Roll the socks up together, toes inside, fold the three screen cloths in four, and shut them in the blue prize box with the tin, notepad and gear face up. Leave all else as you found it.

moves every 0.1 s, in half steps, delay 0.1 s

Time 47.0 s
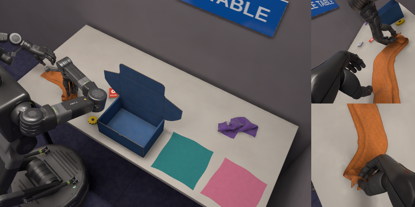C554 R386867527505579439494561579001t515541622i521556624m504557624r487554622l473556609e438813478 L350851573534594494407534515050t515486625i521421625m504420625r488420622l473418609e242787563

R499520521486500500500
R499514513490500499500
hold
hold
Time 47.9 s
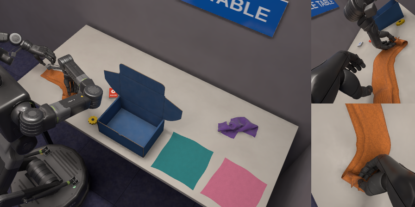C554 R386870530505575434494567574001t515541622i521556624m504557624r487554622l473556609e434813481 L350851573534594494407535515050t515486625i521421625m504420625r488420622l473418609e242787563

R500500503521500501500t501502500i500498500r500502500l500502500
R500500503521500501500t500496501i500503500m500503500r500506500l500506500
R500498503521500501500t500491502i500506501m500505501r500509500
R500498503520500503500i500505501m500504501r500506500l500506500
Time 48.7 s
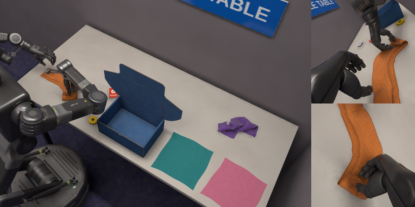C554 R386871534504591458493542590020t515529624i521564625m504564625r487564622l473566610e441816473 L350851573534594494407535515050t515486625i521421625m504420625r488420622l473418609e242787563

R501498501523500503500t500495500i500505500m500505500r500506500l500506500
R500500500523500503500t500498500i500502500m500502500r500502500l500502500
R500500500525500503500t500495500i500505500m500506500r500505500l500505500
R500500500525500503500t500498500i500502500m500502500r500501500l500502500
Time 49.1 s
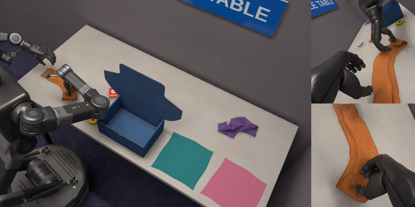C554 R386871535502596474492526596028t515525624i521568625m504568625r487569622l473571610e444818466 L350851573534594494407535515050t515486625i521421625m504420625r488420622l473418609e242787563

R500500503524500501500t500494500i500505500m500505500r500505500l500505500
R501500504524500501500t500496500i500502500m500501500r500502500l500502500e507510476
R500502508518500501500t501493500i500505500m500505500r500505500l500505500
R500502511513500501500t501496500i500502500m500502500r500502500l500502500
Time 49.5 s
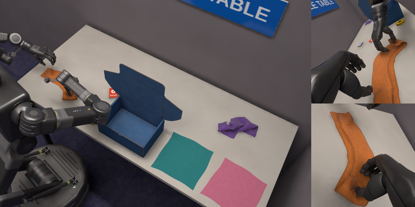C554 R386871536501600491492509599038t514520624i521573626m504573625r487573622l473575610e445821461 L350851573534594494407535515050t515486625i521421625m504420625r488420622l473418609e242787563

R499500518508500500500t501494500i500504500m500504500r500504500l500504500
R499500521507500501500
R499500518507500501500t500495500i500504500m500504500r500504500l500504500
R500500514508500500500
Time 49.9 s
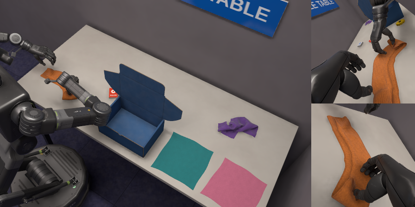C554 R385872541500600497492503600049t515513624i521577626m504577625r487578622l472580610e444822462 L350851573534594494407535515050t515486625i521421625m504420625r488420622l473418609e242787563

R501496510t500496500i500503500m500504500r500504500l500503500
R500490506i500503500l500503500
R501482504501500501500t500497500i500503500m500503500r500503500l500503500
R500476503i500504500m500503500r500503500l500503500
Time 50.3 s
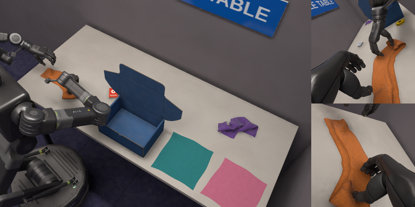C554 R385871543500600500492500600057t515509624i521581626m504581625r487582622l472584610e444822463 L350851573534594494407535515050t515486625i521421625m504420625r488420622l473418609e242787563

R501470501t500501500m500503500
R500468500
R500478500
R501490499
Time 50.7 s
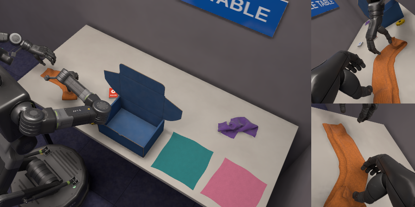C554 R385865544500600500492500600060t515509624i521584626m504584625r487584622l472586610e445820464 L350851573534594494407535515050t515486625i521421625m504420625r488420622l473418609e242787563

hold
hold
hold
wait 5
R503494463t500502500i500499500m500499500r500499500
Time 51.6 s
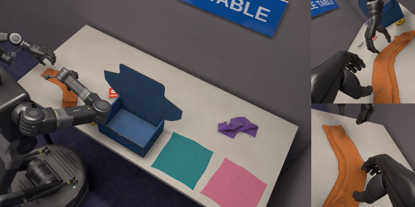C554 R385865544500600500492500600060t515509624i521584626m504584625r487584622l472586610e445819464 L350851573534594494407535515050t515486625i521421625m504420625r488420622l473418609e242787563

R504490431t500503500r500496500l500495500
R507488417t500508500i500497500m500498500e528496446
R507490422t500504500i500496500m500495500r500496500l500498499e524494450
R506494432t500504500i500495500m500495500r500496500l500497499e518496456
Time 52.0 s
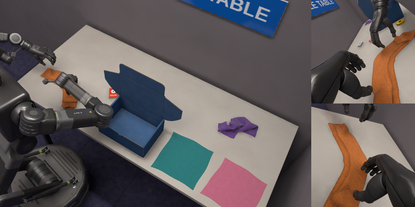C554 R386863531500600500492500600053t515514624i521582626m504583625r487581622l472582610e450819453 L350851573534594494407535515050t515486625i521421625m504420625r488420622l473418609e242787563

R504498442t500503500i500495500m500495500r500496500l500497500e514498460
R504500448i500499500m500499500
R504500456t500507499i500497499m500498499l500498500
R504504459t499500500i500499500m500499500
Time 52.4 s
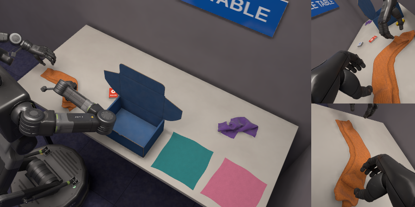C554 R387863519500600500492500600045t515518624i521578626m504578625r487577622l472579609e453819445 L350851573534594494407535515050t515486625i521421625m504420625r488420622l473418609e242787563

R503506463t500503500i500497500m500498500r500498500l500498500
R503510469t500499500i500499500l500499500
R503510477t500502500i500499500
R503506486t500499500i500499500m500498500
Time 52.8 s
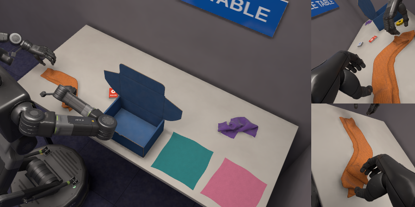C554 R388864512500600500492500600040t515520624i521575625m504576625r487575622l472577609e453820439 L350851573534594494407535515050t515486625i521421625m504420625r488420622l473418609e242787563

hold
R501500499m500499500
hold
hold
R500512494t500503500i500499500m500499500r500499500l500499500
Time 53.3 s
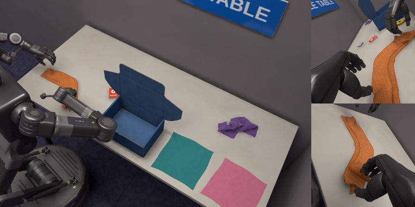C554 R388865511500600500492500600040t515519624i521574625m504574625r487575622l472577609e453820439 L350851573534594494407535515050t515486625i521421625m504420625r488420622l473418609e242787563

R497524489t500507499i500497500m500498500r500498500l500498500
R497532486t500501500i500499500m500499500
R497530486t500504500i500497500m500498500
R500524492t500498501i500499500m500499500
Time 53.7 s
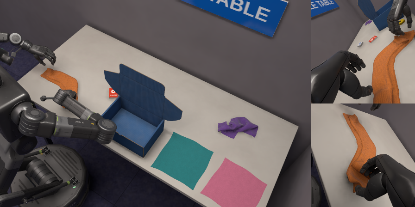C554 R387870510500600500492500600035t515523624i521572625m504573625r487573622l472575609e452824436 L350851573534594494407535515050t515486625i521421625m504420625r488420622l473418609e242787563

R501518496i500501500m500500501r500499500l500499500
R501514499t500498500i500501500m500499500
R500512500t500502500i500497500m500497500r500497500l500497500
Rt500504499i500498500m500498499r500494500l500494500
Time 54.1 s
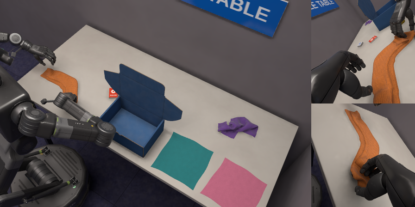C554 R387874509500600500492500600035t515522625i521572625m504572626r487572622l472574609e451826435 L350851573534594494407535515050t515486625i521421625m504420625r488420622l473418609e242787563

R501502501t501509498i500497499m500498499
R501502501t500503500i500496500m500496500r500498500l500498500
R501502501t500501500i500499500m500499500r500498500l500498500
R501502501t500504500i500497500m500499500r500498500l500498500
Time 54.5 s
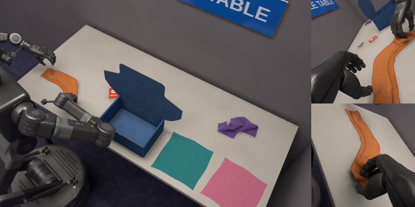C554 R387874510500600500492500600025t516528624i521568625m504568625r487567622l472569609e451826435 L350851573534594494407535515050t515486625i521421625m504420625r488420622l473418609e242787563

R501502501t500510498i500495499m500498500r500497500l500497500
Rm500498500
R501502501t500506498i500495499m500497500r500497500l500497500
Rt500503499
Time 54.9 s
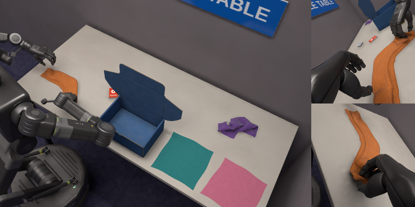C554 R387874510500600500492500600013t516537622i521564624m504566624r487564622l472566609e451826436 L350851573534594494407535515050t515486625i521421625m504420625r488420622l473418609e242787563

R501500501i500497500m500498500r500498500l501497500
Rt500502500i500497500r500498500
R501500501m500499500
Rt500502500i500498500m500498500r500498500l500499500
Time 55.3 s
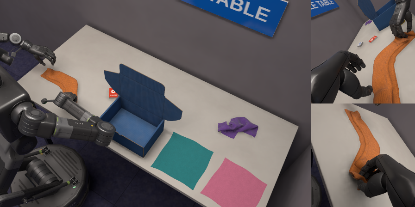C554 R387874511500600500492500600008t516539622i521561624m504563624r487561622l473563609e451826436 L350851573534594494407535515050t515486625i521421625m504420625r488420622l473418609e242787563

R501500501t500502500i500498500l500498500
Ri500498499m500498500r500498500
Rt500502499i500497499m500498500l500498500
Rr500498500
